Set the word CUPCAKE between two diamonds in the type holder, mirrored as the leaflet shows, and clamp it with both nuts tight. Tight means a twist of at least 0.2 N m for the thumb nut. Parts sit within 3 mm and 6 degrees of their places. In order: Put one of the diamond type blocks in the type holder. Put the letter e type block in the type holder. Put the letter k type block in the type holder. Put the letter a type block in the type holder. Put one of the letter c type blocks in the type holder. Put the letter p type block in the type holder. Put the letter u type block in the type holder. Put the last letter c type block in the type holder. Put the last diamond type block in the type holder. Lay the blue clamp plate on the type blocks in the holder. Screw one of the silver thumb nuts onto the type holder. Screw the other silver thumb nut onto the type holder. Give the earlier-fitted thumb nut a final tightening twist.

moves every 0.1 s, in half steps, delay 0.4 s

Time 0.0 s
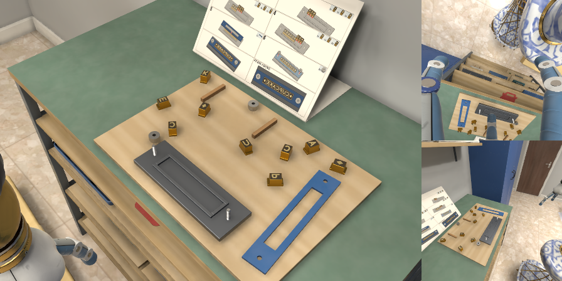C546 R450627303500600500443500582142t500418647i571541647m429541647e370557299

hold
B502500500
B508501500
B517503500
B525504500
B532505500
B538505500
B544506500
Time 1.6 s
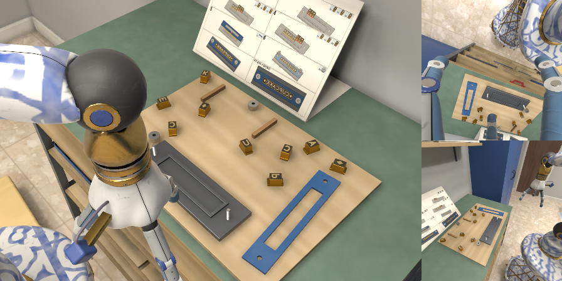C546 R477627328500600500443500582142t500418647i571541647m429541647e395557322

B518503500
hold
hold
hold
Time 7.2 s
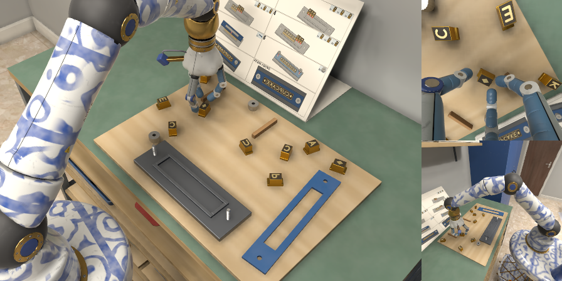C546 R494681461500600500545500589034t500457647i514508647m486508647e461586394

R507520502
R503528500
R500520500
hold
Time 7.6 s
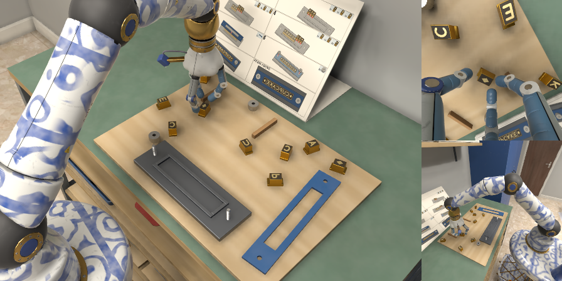C546 R495681460500600500545500589034t500457647i514508647m486508647e461586394

hold
hold
Rt500509500i493496500m507496500
hold
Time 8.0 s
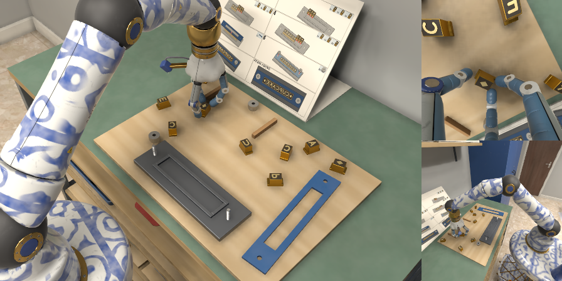C546 R496685461500600500545500589034t500457647i514508647m486508647e462588396

hold
Rm504498499
Rt500503500i497498499m503498499
Rt500504499i496497498m504497498
Rt500505499
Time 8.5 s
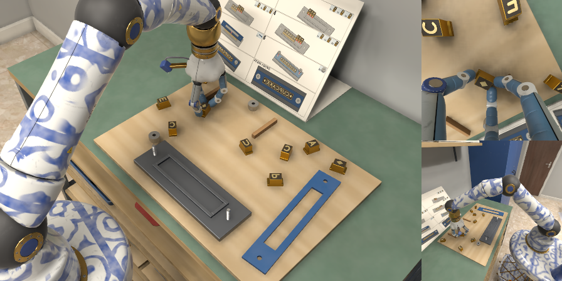C546 R496685461500600500545500589023t500464647i510505647m491505647e462588396

Rt500506499i495496497m503496498
hold
Rt500507498i495495496m503496497
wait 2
R500470500
R500440497
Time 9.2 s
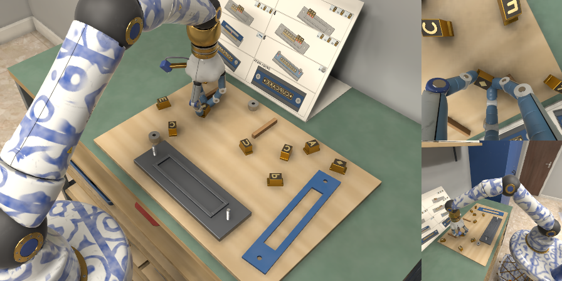C546 R496685461500600500545500589017t500466647i507504647m493504647e462588396

R494432487500502500500
R487444469500506500500
R472460432500516500500
R459474394498524501500
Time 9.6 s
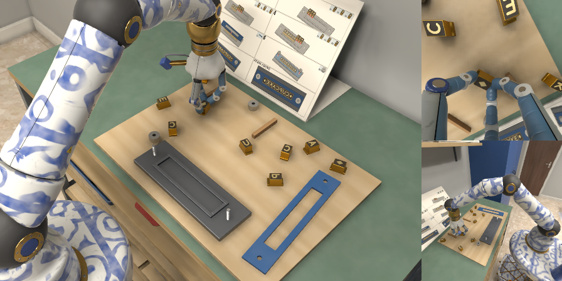C546 R496682461500600500545500589017t500466647i506504646m493504646e462587395

R449486369498528501500
R444496360498530501500
R445504361498530501500
R450510373497528503500
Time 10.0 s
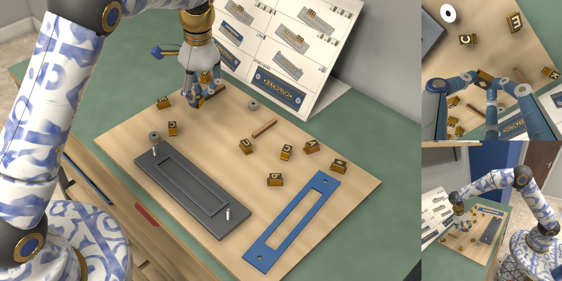C546 R492671451501600501552499585017t500466647i506504646m493504646e457578387

R466522412497520503500
R479532450496512501500
R487536485
R488530502
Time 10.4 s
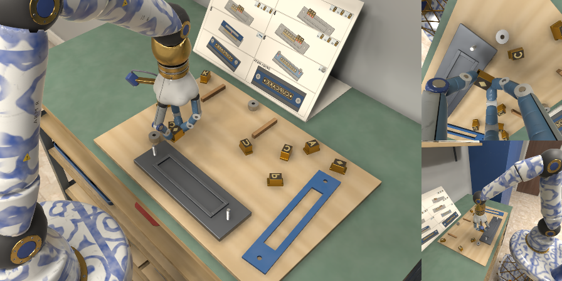C546 R480671422501600501569498573017t500466647i506504646m493504646e445563368

R494518505
R498506501
R500500500
hold
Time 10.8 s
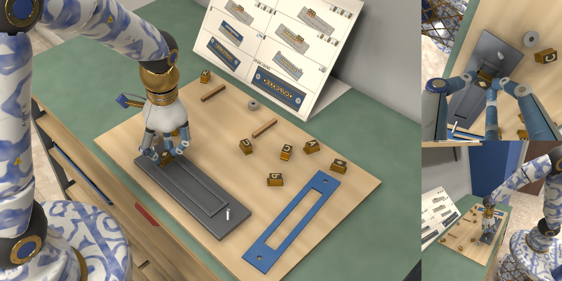C546 R476678414500600500574500567017t500466647i506504646m493504646e442560363

R501500502
R504506505498496501500
R506512508497494503500
R505512506
R501508504
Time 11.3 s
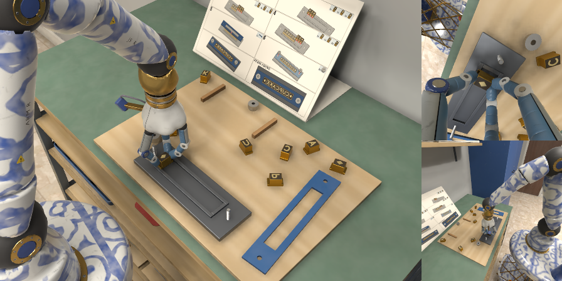C546 R475679414500600499574500567017t500466647i506504646m493504646e443561365

R498506501
R498504501
R498502501
hold
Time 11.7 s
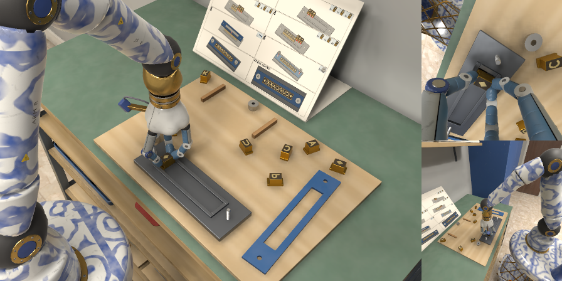C546 R476682415499600498572502569017t500466647i506504646m493504646e445563367

hold
hold
Rt500486500i507504500m493504500
Rt500482499
Rt500481499i507504500m493504500
